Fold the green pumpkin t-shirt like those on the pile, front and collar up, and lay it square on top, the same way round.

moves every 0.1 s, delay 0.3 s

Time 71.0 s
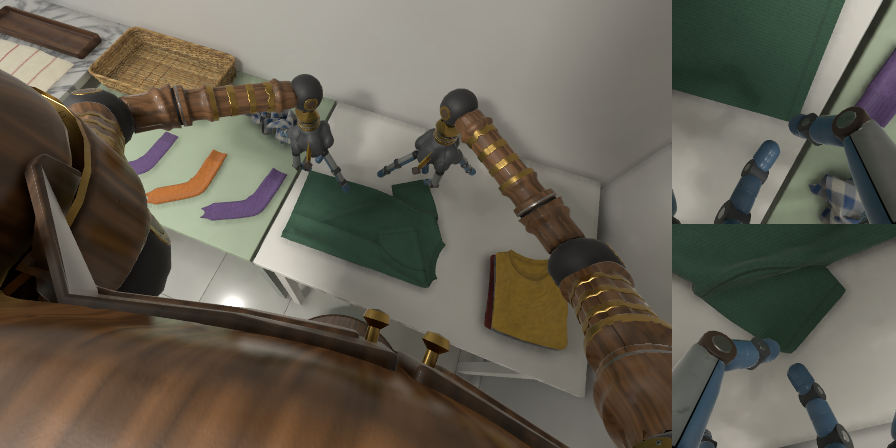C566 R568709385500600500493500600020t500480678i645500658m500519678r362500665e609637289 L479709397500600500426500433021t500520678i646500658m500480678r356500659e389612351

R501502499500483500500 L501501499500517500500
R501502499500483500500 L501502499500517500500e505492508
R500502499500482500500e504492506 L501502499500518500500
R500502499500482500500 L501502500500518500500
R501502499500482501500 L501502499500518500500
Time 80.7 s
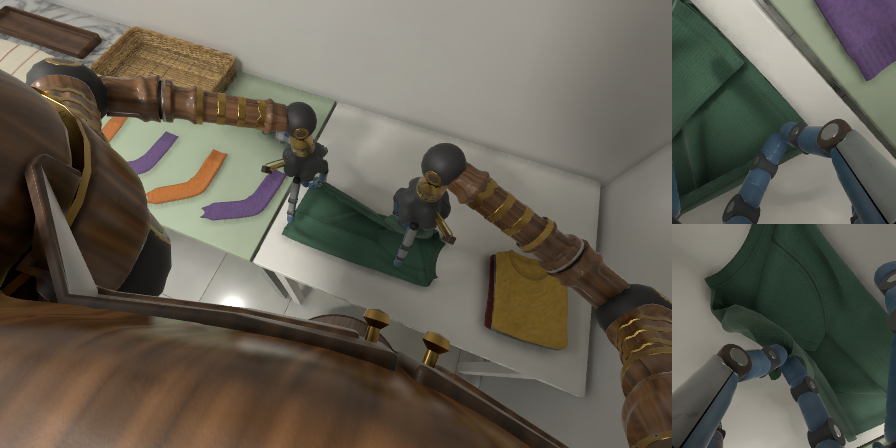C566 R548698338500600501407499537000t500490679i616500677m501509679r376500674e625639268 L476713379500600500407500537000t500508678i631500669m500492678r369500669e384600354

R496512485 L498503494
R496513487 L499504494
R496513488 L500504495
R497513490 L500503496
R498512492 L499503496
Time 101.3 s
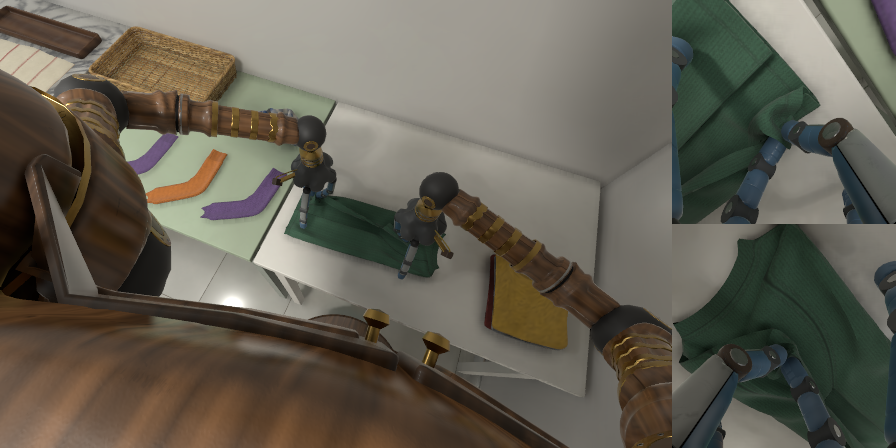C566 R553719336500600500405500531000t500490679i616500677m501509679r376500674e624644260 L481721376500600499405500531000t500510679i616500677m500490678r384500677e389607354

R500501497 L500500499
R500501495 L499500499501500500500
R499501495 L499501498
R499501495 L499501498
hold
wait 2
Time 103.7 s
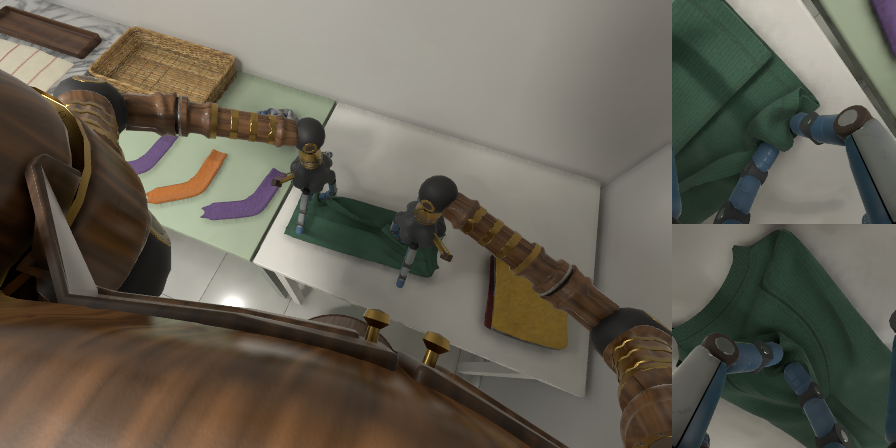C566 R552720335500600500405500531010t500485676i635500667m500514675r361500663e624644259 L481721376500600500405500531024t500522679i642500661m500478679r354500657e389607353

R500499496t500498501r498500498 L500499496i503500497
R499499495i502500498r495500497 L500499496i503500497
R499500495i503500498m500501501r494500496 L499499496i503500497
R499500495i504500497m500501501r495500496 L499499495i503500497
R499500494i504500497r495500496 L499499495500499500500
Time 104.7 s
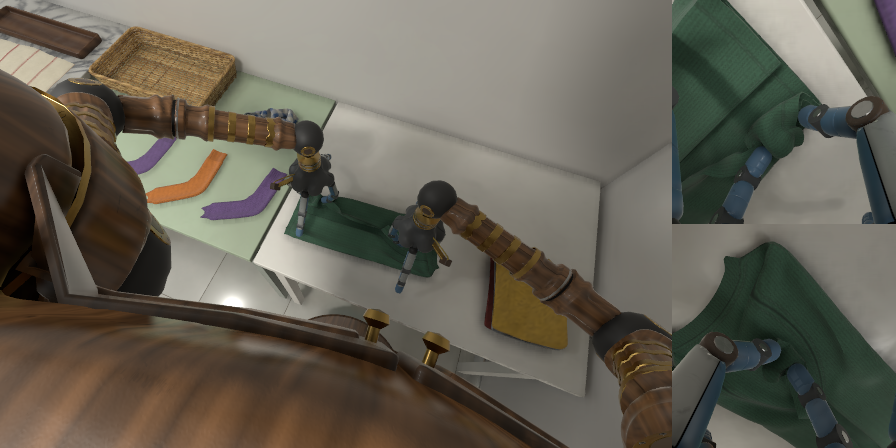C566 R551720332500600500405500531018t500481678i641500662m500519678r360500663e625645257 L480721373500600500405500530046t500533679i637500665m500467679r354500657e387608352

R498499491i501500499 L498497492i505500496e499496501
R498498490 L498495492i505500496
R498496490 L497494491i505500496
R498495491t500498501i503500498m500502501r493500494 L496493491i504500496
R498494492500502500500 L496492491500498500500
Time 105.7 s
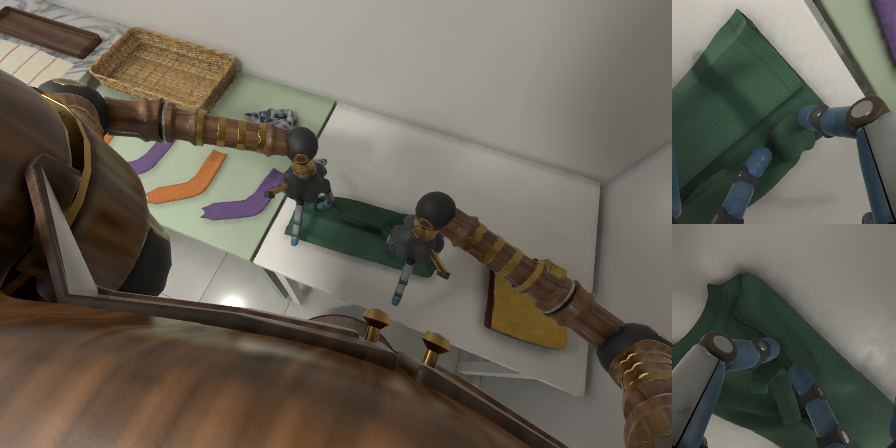C566 R549718324500600500406500533021t500480679i646500657m500520679r355500659e625646253 L477717366500600500404500528046t500533679i643500661m500467679r354500657e382606350

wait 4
L500499499
hold
Rt500498500m500502500 Lt500497500m500503500
R500497499500502500500 L501497498500499500500t500492500m500509500
R500495499500504500500 L501495499t500488500m500512500
R501493499500505500500 L500494499500498500500t500488500m500513500
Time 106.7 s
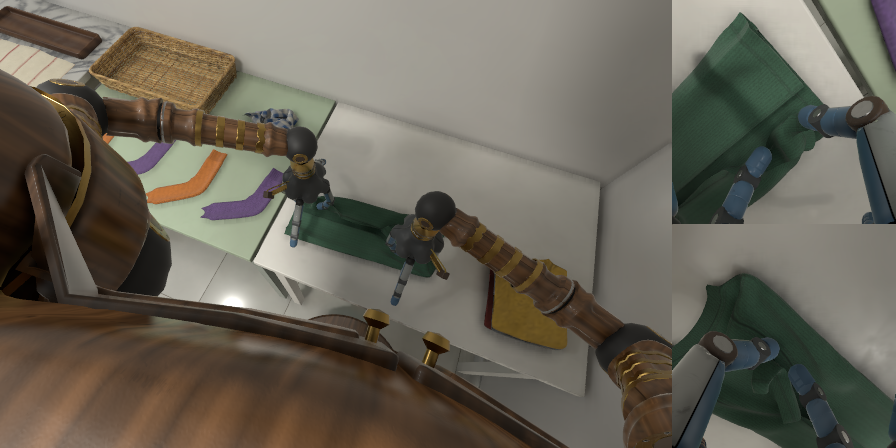C566 R549718324500600500406500534021t500480679i646500658m500521679r354500658e625646253 L477717366500600500404500527046t500533679i646500657m500467679r354500657e382606350

R501492500500505500500t500504500m500496500 L500493499t500488500m500512500
R500492500500506500500t500506500m500494500 L501492499500498500500t500494497i498500502m500510495r501500502
R500491500500507500500t500506500 L501492499500498500500t500498500i499500500m500503499r499500500
R501491501500507500500t500506499m500494499 L501492499500497500500t500497499m500505498r500500501
R501491501500508500500t500506497i499500501m500491495r501500501 L501492499500497501500t500489495i496500503m500514493r504500503
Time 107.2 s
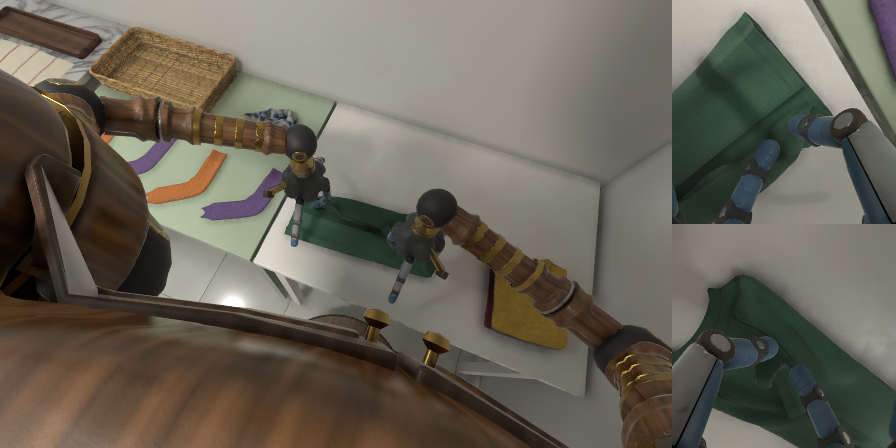C566 R549715324500600500409500540024t500479679i646500658m500522679r354500658e624647252 L477715366500600500403500525016t500518679i646500657m500482680r354500657e381605350

R501492501500508500500t500502500i500500499m500497500r500500499 L501492499500497501500t500499500i502500499m500500501r501500500
R501493501500509500500t500504498i499500501m500494497r501500501 L502493499500497500500t500496498i499500501m500506497r501500501
R501496501500510500500t500509495i496500503m500487493r505500505 L502496499500496500500t500504503i502500498m500494504r497500498
R501498501500511500500t500499501i504500497m500502501r499500499 L501498499500495500500t500499500i499500501m500502499r500500501
R501499502500513500500i503500497 L501499500500495501500t500503502i502500498m500495503r499500499
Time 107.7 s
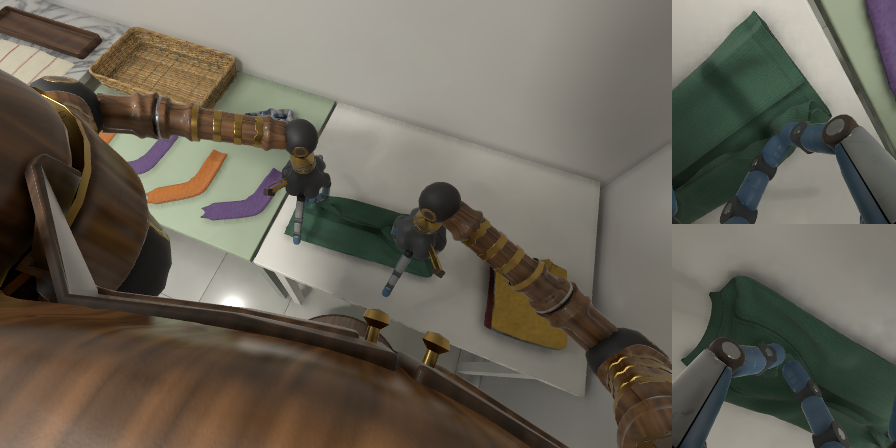C566 R549711325500600500415500553004t500488678i645500658m500512677r355500658e622649251 L477711366500600500402500520000t500510676i644500659m500492675r357500660e381604350

R501499503500514499500 L502499500500494501500
R502500503499514499500 L503499500500493501500
R502500503499515500500 L502499500500493501500
R502500503500515500500 L502499500500493500500
R502499504500515500500e495502503 L503500500500493500500
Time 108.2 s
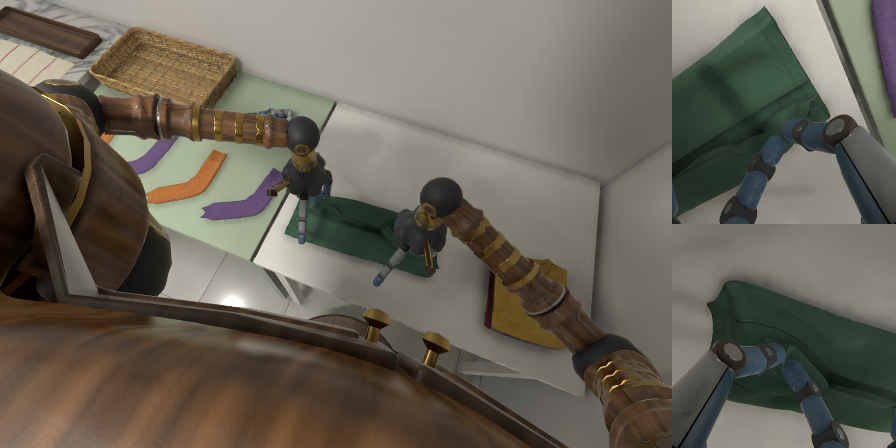C566 R549709327500600499430500571005t500488679i645500658m500513678r354500658e617653249 L478710366499600500401499511004t500512678i645500658m500488678r355500658e381606349

R502499505500516500500e501497508 L503500500500493501500
R503500505499516499500e499498507 L503499500500493501500
R503500505499516500500e499499507 L503499501500493501500
R502500505500515500500e503497507 L503499501501493501500
R503500505500515500500e500498506 L504499500501493501500
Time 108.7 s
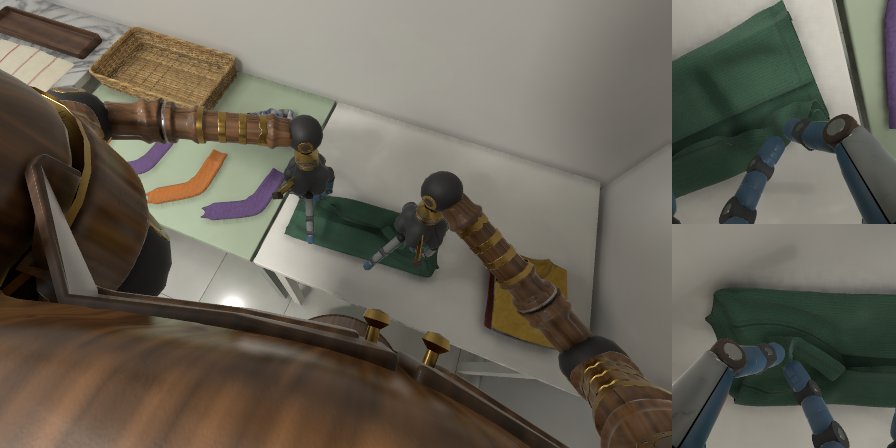C566 R550709330500600498453502588006t500487679i645500658m500513678r354500657e614655250 L479710367498600499400498497006t500513679i646500657m500487679r354500658e383609348

R503499506499516500500e500497506 L504499500500492501500
R503499506499516500500e503496508 L504499501500492501500
R504500506500515500500e500499506 L503499502500493501500
R504500507500515500500e494503502 L504499502500493501500
R503500506500515500500 L504499501500493500500
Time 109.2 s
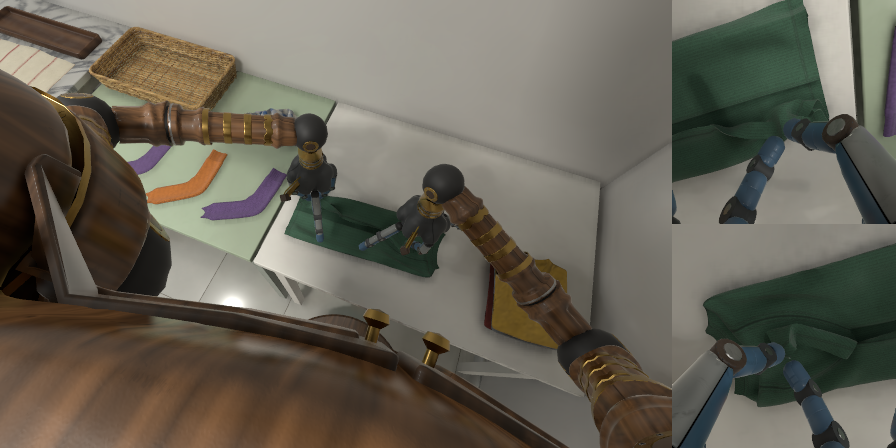C566 R551710333499600496482504598006t500487679i645500658m500513678r354500657e613655253 L480710368497600499402497483006t500513679i646500657m500487679r354500658e384612348

R503499506500515500500 L504499500500494500500
R504500506500514500500 L503500501500494501500
R504500506499513500500 L504499502500494501500
R504500506499513500500 L504499502500494501500
R504500506500512500500 L504499501500494501500
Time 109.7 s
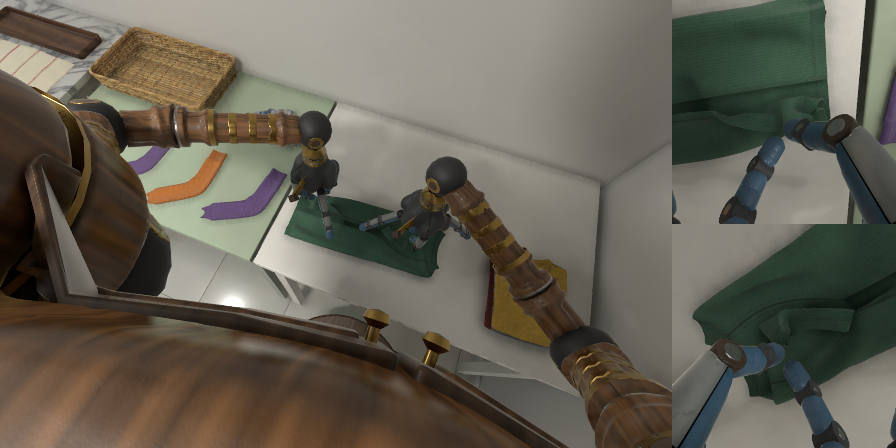C566 R553710337498600495511505599006t500487679i645500658m500513678r354500657e610656253 L482710369496600498405496470006t500513679i646500657m500487679r354500658e386615348

R504500506500512499500 L504499500500494501500
R503500506500511499500 L504499500501495500500
R503500505500510500500 L503499501501495500500
R503500504500510500500 L503499501500496500500
R503500504500509500500e498500504 L503499501500496501500
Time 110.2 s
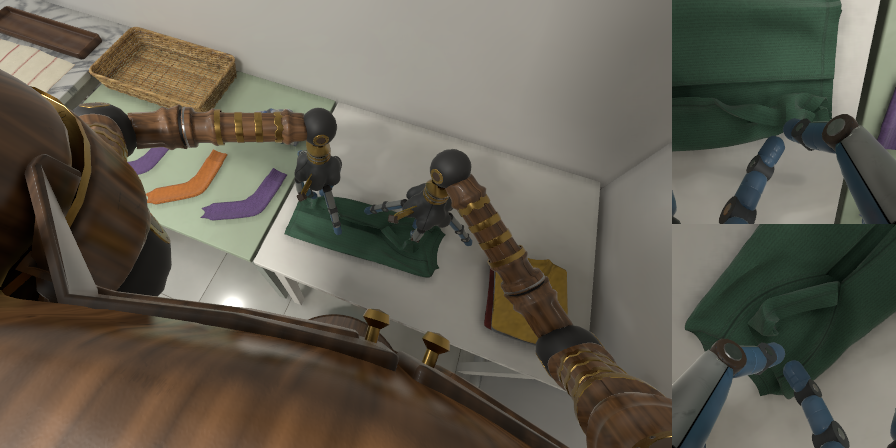C566 R555710341497600494535506593006t500487679i645500658m500513678r354500657e605658254 L484710370494600497409494459006t500513679i646500657m500487679r354500658e389617348

R503500504500508500500e500499504 L503499501500496501500
R503500504500507500500 L503500500500497500500
R502500503500506500500 L503500500500497500500
R502500502501506500500 L502499500
R502499501 L501498499500499500500
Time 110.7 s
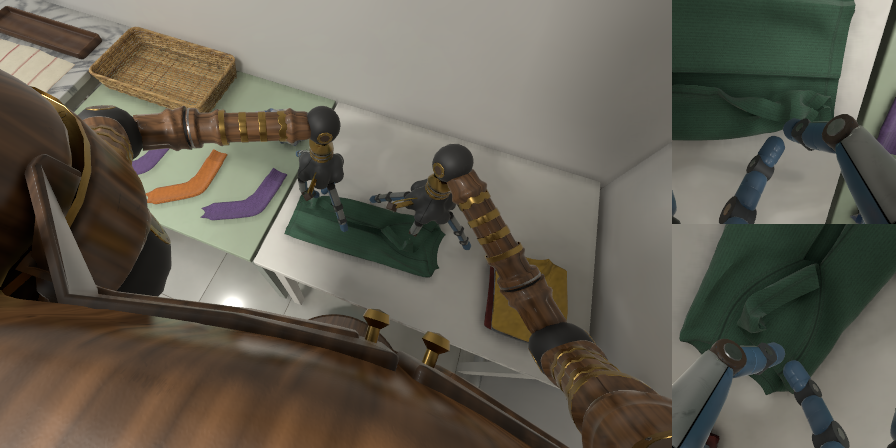C566 R556710344496600494552507585006t500487679i645500658m500513678r354500657e603659256 L485710371494600496413493451006t500513679i646500657m500487679r354500658e391619348

hold
L501499499
hold
hold
hold
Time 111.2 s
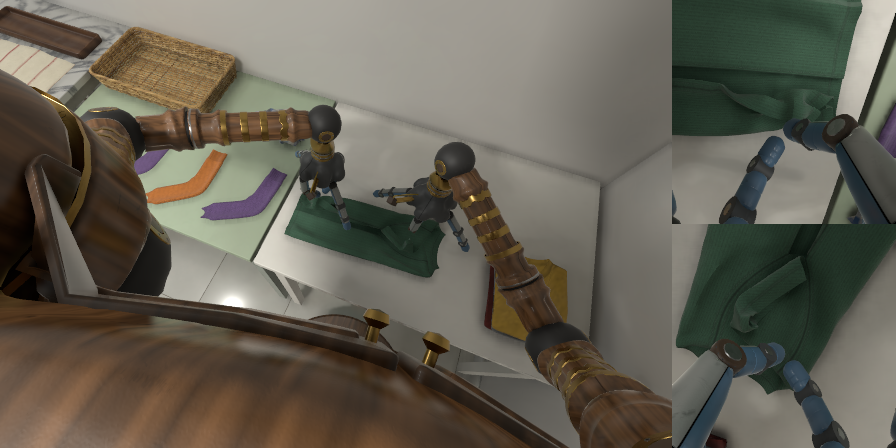C566 R557711346495600495558507581006t500487679i645500658m500513678r354500657e602660256 L486710372494600496415493449006t500513679i646500657m500487679r354500658e391619348

R501501500 L502501499
R502503500 L503503500
R503505501 L503505501
R503506501500500500500 L503506502501499501500
R502506501 L504507501
R502507500 L504507501
R502508499500500500500 L502508500
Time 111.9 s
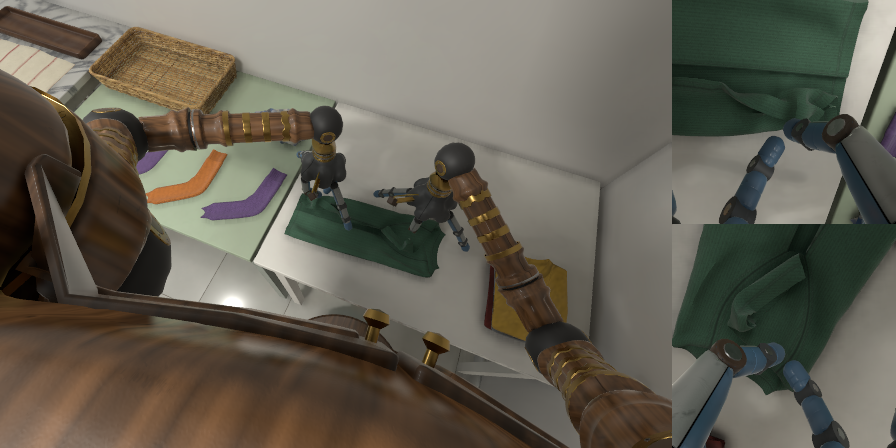C566 R558712346496600495558507581006t500487679i645500658m500513678r354500657e602660256 L487711372494600496414493449006t500513679i646500657m500487679r354500658e393620348

R502508499 L502509500
R501508499500500499500 L502509499
R501508499 L501508499e503501501
R500508498500500500500 L499508499
R499507497 L498508498
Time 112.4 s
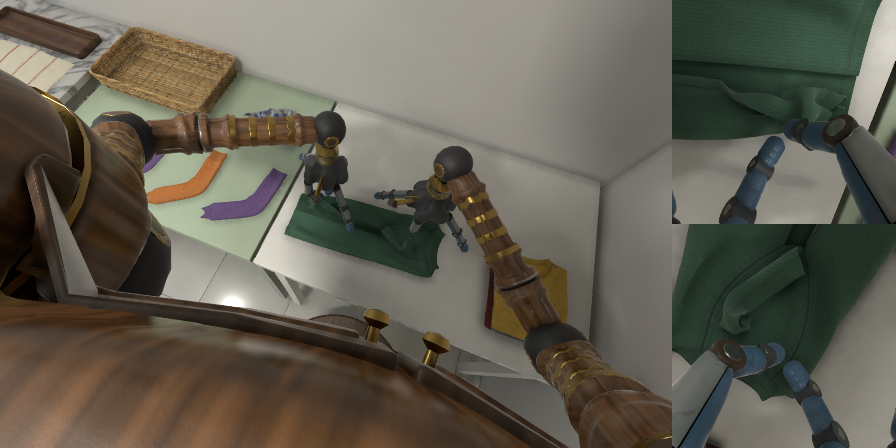C566 R559716347496600494558507581006t500487679i645500658m500513678r354500657e601660255 L488716373493600496415493448006t500513679i646500657m500487679r354500658e395622348

R499506496 L498507497
R498505496 L498505497
R498505496 L497504497
R498504496 L497503497
L499502498
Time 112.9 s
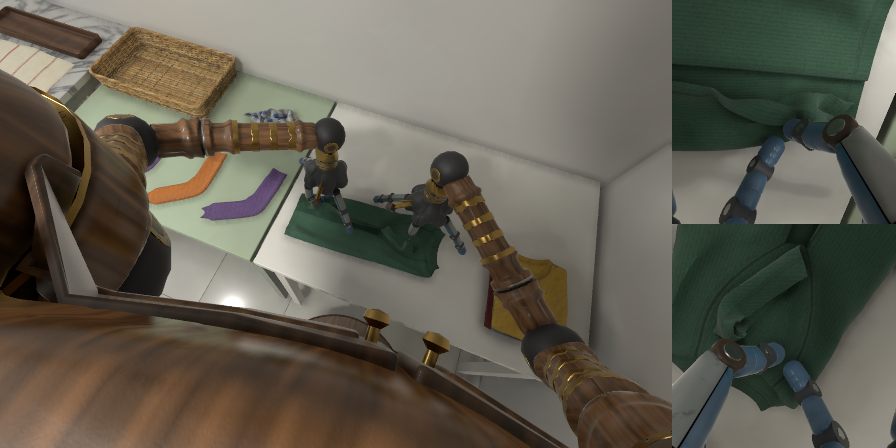C566 R558721347496600494558507581006t500487679i645500658m500513678r354500657e600661254 L488721373493600496415493448006t500513679i646500657m500487679r354500658e396624347

hold
hold
hold
hold
hold
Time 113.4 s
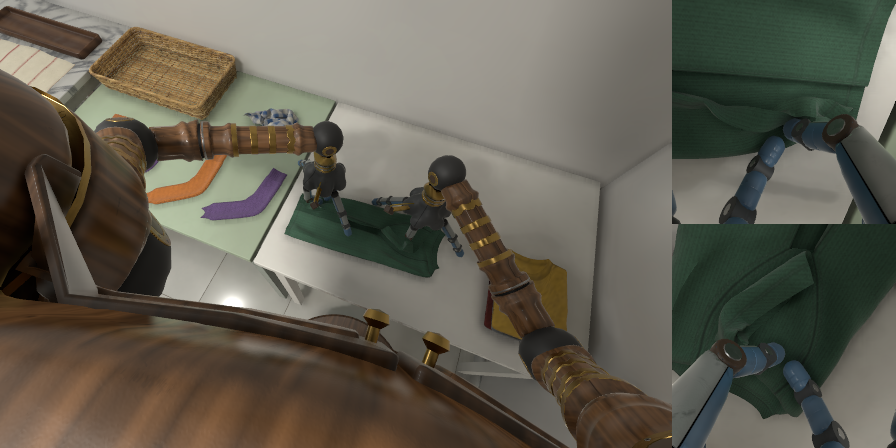C566 R557723346496600494558507581006t500487679i645500658m500513678r354500657e599662253 L487723372494600497415493448006t500513679i646500657m500487679r354500658e395624347

R501500499 L500500499
R501502499 L500501499
R500502499 L500502499
R500502498
L500501498
hold
R500501499
Rm501500501
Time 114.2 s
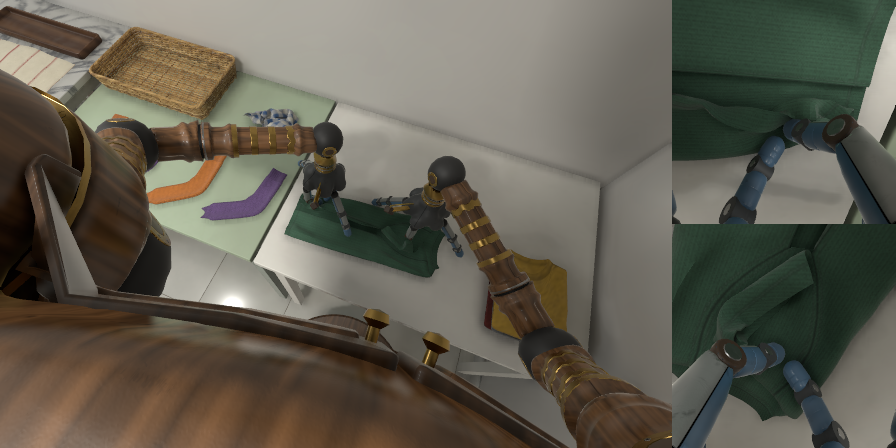C566 R557723346496600494558507581006t500487679i645500658m500513678r354500657e599662253 L487724373493600497415493448006t500513679i646500657m500487679r354500658e395625346

hold
Rt500499500
L501500499t500501501
hold
L500500499
Rm501502501 Lm501499501
hold
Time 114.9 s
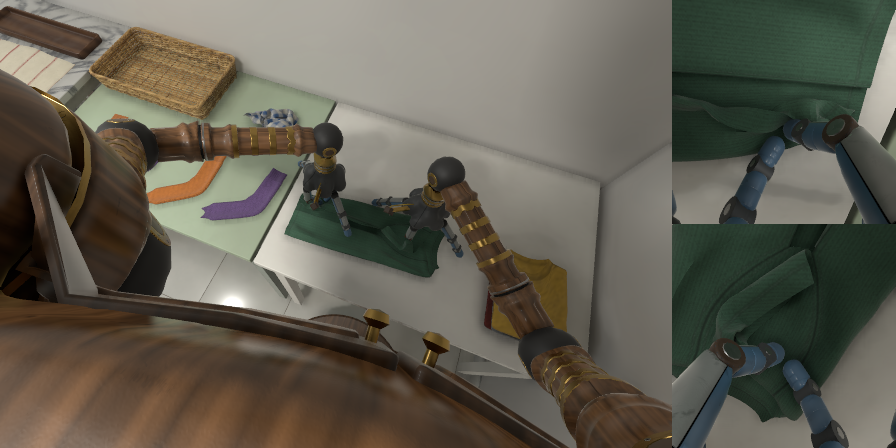C566 R557724346496600494558507581006t500487679i645500658m500512679r354500657e599662253 L487724373494600497415493448006t500513679i646500657m500487679r354500658e395625346

R500500498t500497501m501505501 Lt500503501m501496501
R499500497 L499500498t500504500
R499500496t500494501m500508501 L498500498t500506500m500493500
R499500496t500494500m500508501 L498500497
R498500496t500493500m500509501 L498500497t500506501m500492501
R498501496t500494500m500509501 Lt500505501
R498501496t500493500m500510501 L499499498t500507500m501492501
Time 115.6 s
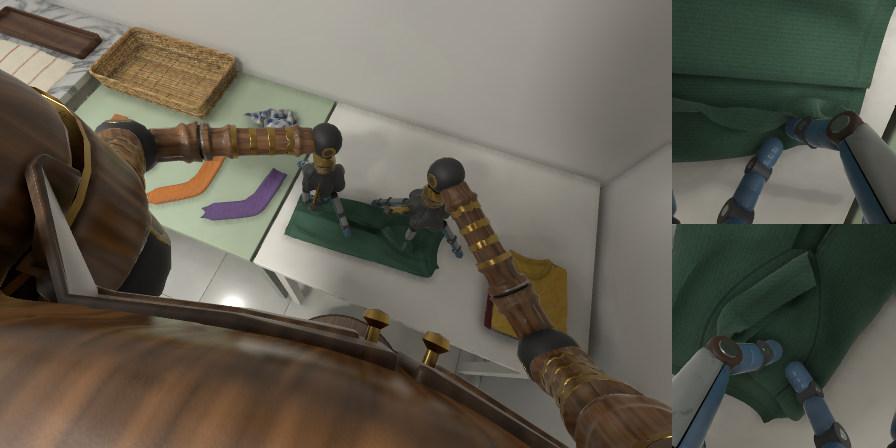C566 R557724345496600494558507581014t500483679i645500658m500517678r354500657e598662253 L486724372494600497415493448013t500517678i646500657m500484678r354500658e395625346

L498500498t500506500m500492501
R499500497t500493500m500510502 L498500498t500507500m500491501
R499501496m500509502 L499500498m500493502
R499501496t500494500m500511502 L499500498t500505501m500492502
R499500497t500498500m500506502 L499500498t500498499i499500501m500501499r501500501
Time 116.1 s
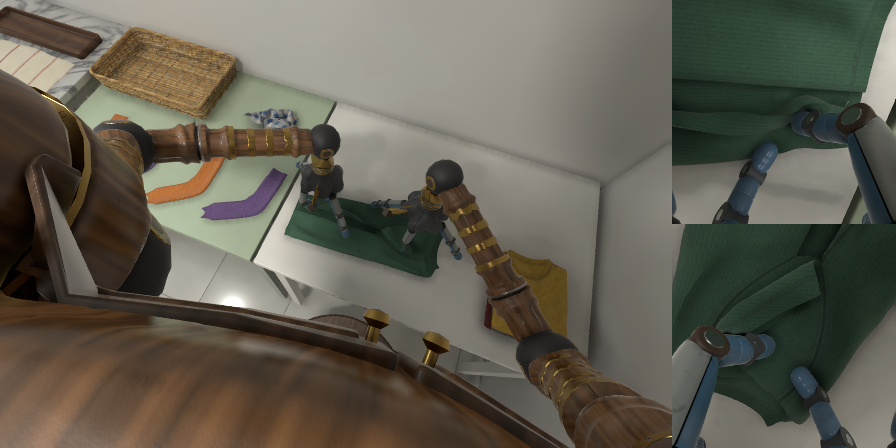C566 R556724344496600494558507581032t500474679i645500658m500525677r354500657e598663252 L485724372494600497415493448028t500525678i646500657m500477678r354500658e394625345

R499500497t500498500m500506502 L498500498t500492497i496500504m500509496r506500505
R499501497t500501500m500502501 L498500497t500488495i493500506m500515493r507500506
R499501496 L498500497t500493497m500511496
R499501496t500499501 Lt500502501i499500500m500499501r499500500
R499501496t500496501m500504501 L499499498t500511504i505500496m500486505r495500496
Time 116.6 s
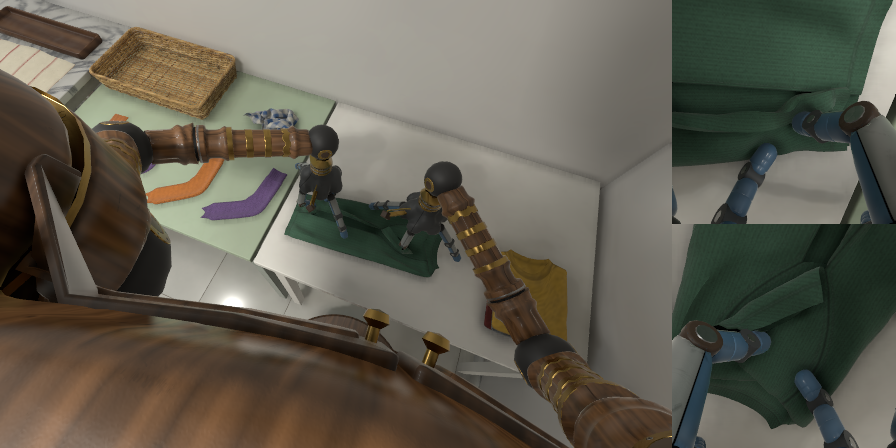C566 R555724343496600494558507581043t500468678i645500658m500531678r354500657e597663250 L484725371494600497415493448024t500523676i644500659m500479676r357500660e393625345

R498501496t500495500m500505501 L498500498t500513504i507500495m500484506r494500495
R498501496t500494500m500508501 L498500498t500510503m500487504
R499501496t500495500m500508501 L498500498t500509502m500488503
R499501496t500495500m500509501 L498501498t500509501m500487503
R499501497m500509502 L499501498t500509501m499486503r499500499
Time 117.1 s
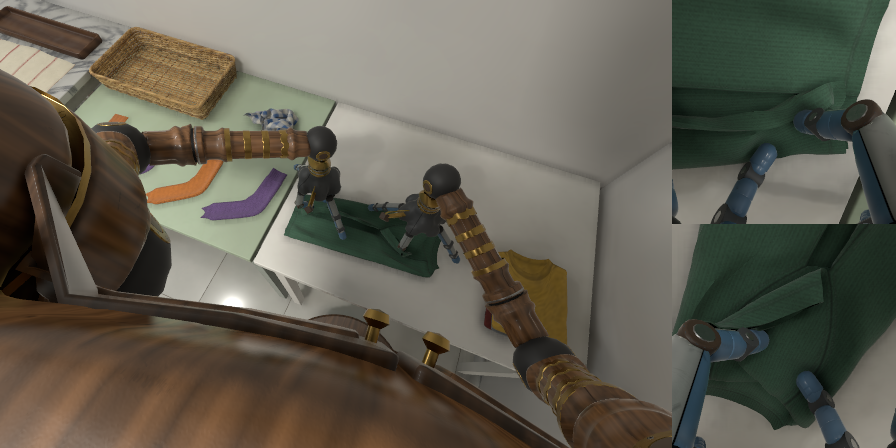C566 R554724341497600494558507581049t500465679i645500658m500533678r354500657e596664249 L483725370494600497415493448033t500528678i646500658m500475676r356500659e392625344

R499501497t500496500m500511502 L499500498t500509501m499485503
R499501496m500511502 L499500498t500507501m500484503
R498502496t500495500m500513502 L498501498t500505500m500484503
R499501497m500513502 Lt500499500m500486504r498500498
R499501497t500495500m500514502 L499500498t500499500m500485504
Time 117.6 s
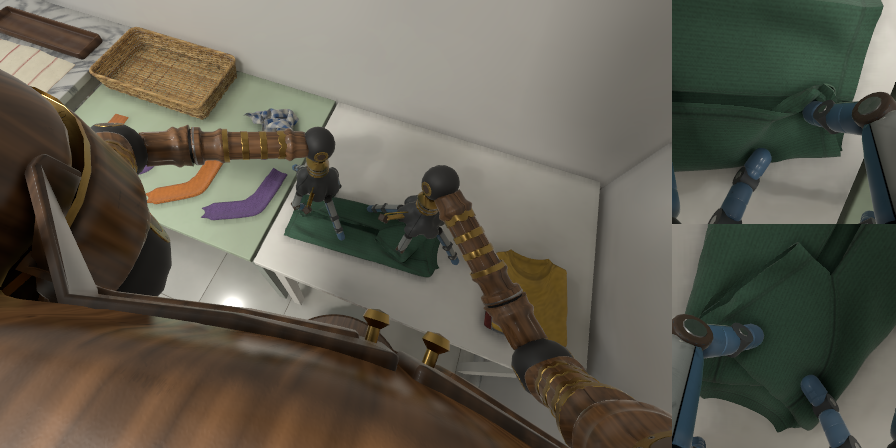C566 R554724340497600494558507581061t500459679i645500658m500540678r354500657e596664248 L482725370494600497415493448052t500539679i645500659m500467677r355500659e391624344

R499501497m501513502 L499500498m500486504
R500501497t500495500m501514502 L499501498t500503500m500485503
R500502497m501513502 L499501498m500486503
R500501496t500495500m501514502 L498501498t500504500m500485502
R500501496 L498501498t500503500m500487502
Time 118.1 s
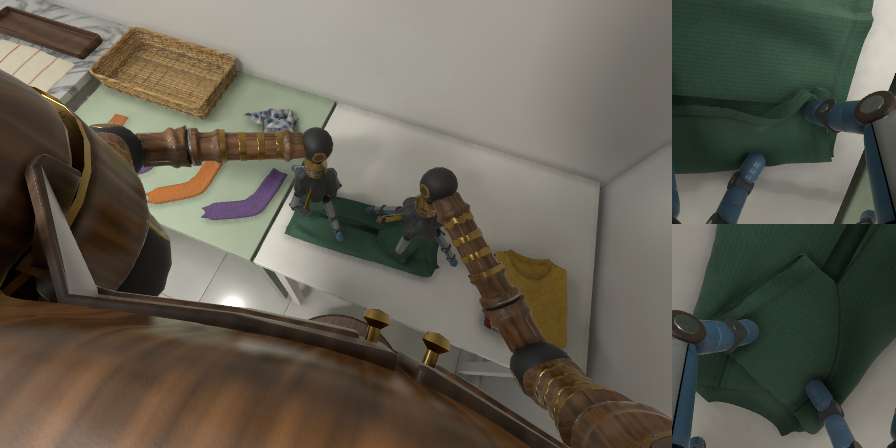C566 R552724339497600495558506581079t500452679i645500658m499550678r354500657e595665247 L481724369494600497415493448065t500541679i645500659m500456678r356500659e390624343

R500502497t500496500m501513502 L499501498t500506500m500487502
R499502497m500511502 L499501498
R499501497t500495500m500513502 L499500498t500505500m500489502
R500501497 L499501498t500502500
R500502497t500495500m500513501 L498501498t500502500m500491501
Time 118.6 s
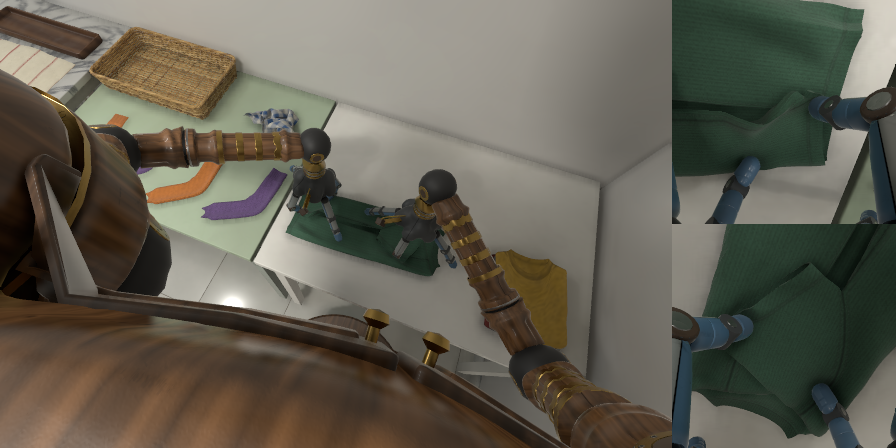C566 R552724338497600495558506581093t500446679i645500658m500558678r354500657e595665246 L480724369494600497415494448080t500547679i645500659m500448679r356500659e389624343

R499502496 L498501498
R499501496t500496500m500511501 L498501498t500503500m499492501
R500501497 L499500498m499494501
R500501497t500495500m500510501 L499500498t500504500m499493500
R499502496m500508501 L499501498m499495500
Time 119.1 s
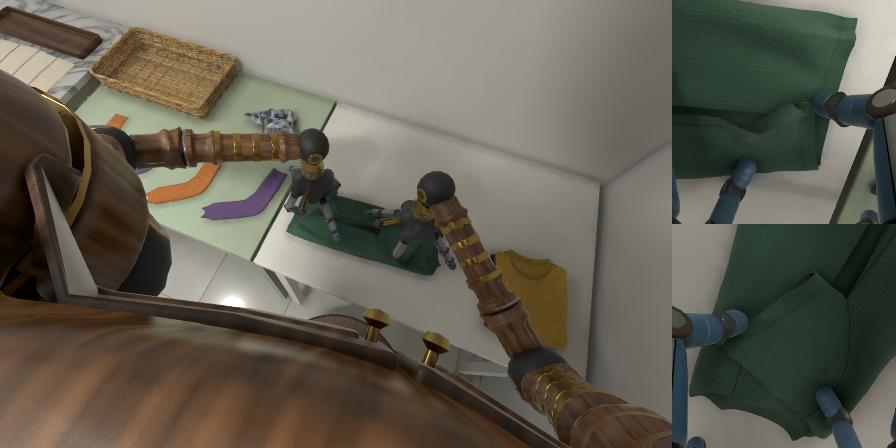C566 R551723337497600495558506581107t500439679i645500658m500567679r354500657e594666245 L479724368494600497415494448090t500552679i645500659m500442679r356500659e388624342

L499501498m499496500
Rt500504500m500498500r501500501 Lt500498500m500498500r498500498
Rt500511499i495500504m500485498r505500505 Lt500491498i499500501m500512498r501500500
Rt500518497i492500506m500473496r508500506 Lt500484496i496500504m500523495r504500503
Rt500517496i492500506m500472495r508500506 L500500499t500482494i492500507m500529492r506500505
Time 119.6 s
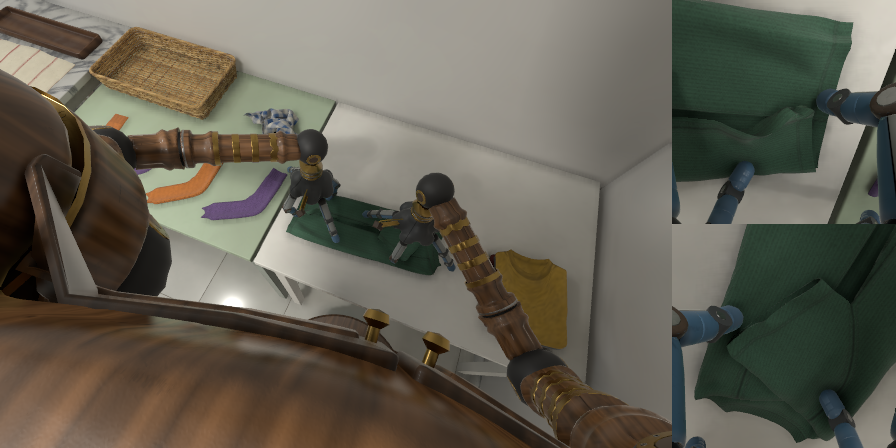C566 R550723336497600495558506581118t500434678i645500658m500572679r354500657e594666244 L478724367494600497415494448098t500556679i645500659m500438679r356500659e387624341

Rt500511498i492500506m500484497r508500506 Lt500488497i491500507m500517496r506500504
Rt500506500i492500506m500495500r508500506 Lt500496500i492500506m500505500r505500504
R500499498t500502502i492500505m500501502r508500505 Lt500501503i492500506m500497504r504500503
Ri492500505m500503502r508500505 Li492500505m500495504
Rt500500502i492500505m500503502r508500505 Lt500501502i496500503m500496503r499500499
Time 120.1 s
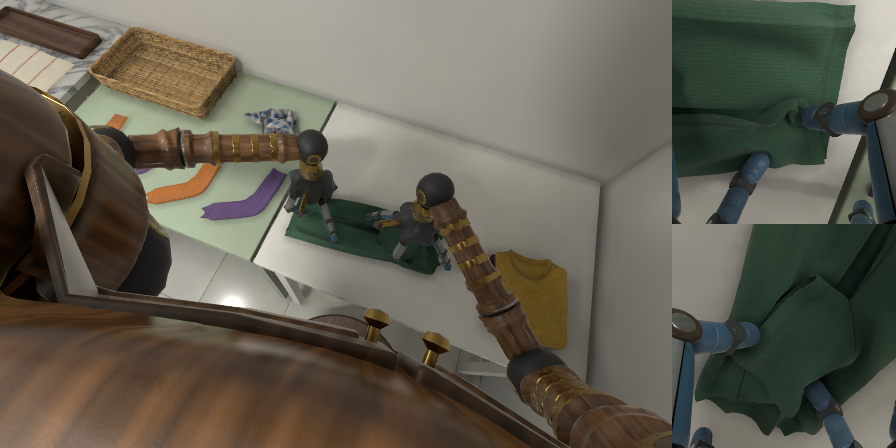C566 R550724335497600494558507581069t500456675i635500666m500544675r364500665e593666244 L478724367494600497415493448051t500535674i636500666m500465673r368500669e387623341

Ri496500503r504500502 Li501500499r497500498
Ri502500499r498500499 Lt500500501i504500497m500498501r495500496
Ri507500496m500502501r492500495 Li507500495m500498501r492500494
Ri509500494r490500494 Li511500492m500498501r492500494
Ri509500494m500502501r492500495 Li508500494m500498501r494500496
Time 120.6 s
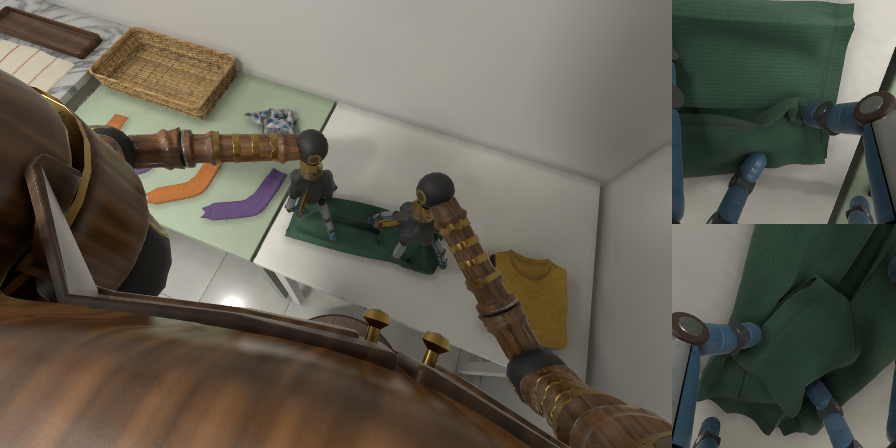C566 R550724335496600494558507581070t500457678i625500672m500547677r375500672e593666244 L478724367494600497415493448058t500537677i630500671m500460677r370500670e387623341

Rt500496501i507500495m500505502r494500495 Lt500504501i505500496m500495501r495500496
R501500499501500499500t500486501i508500494m500513501r492500494 L501499499501500499500t500513501i505500496m500489501r495500496
R501500499502500499500t500478500i509500493m500519501r491500492 Lt500520501m500484501r492500493
R500500498502500499500t500494500i508500494m500502501r492500494 L500500498501500499500t500506500i505500496m500499500r492500493
Rt500501500m500500501 Lt500501500i505500495m500499500
